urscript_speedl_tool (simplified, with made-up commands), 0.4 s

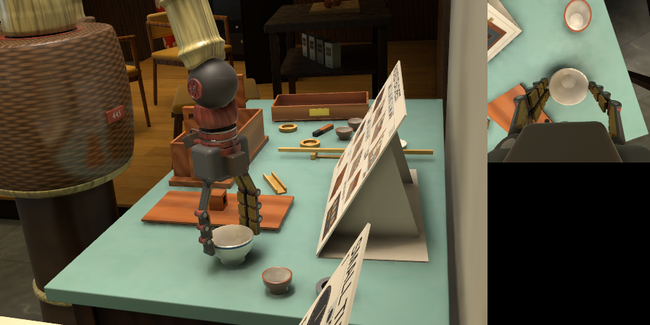R -67 482 909, 0 100 0, -71 0 -71, 89. Base. Camera 1313, -3 35 93, 100 9 0

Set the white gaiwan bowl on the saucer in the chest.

speedl(in_tool([0.001, 0.000, 0.000, 0.00, 0.00, 0.00]), a=5)
rq_move(113)
set_base([0.000, 0.000, 0.000])
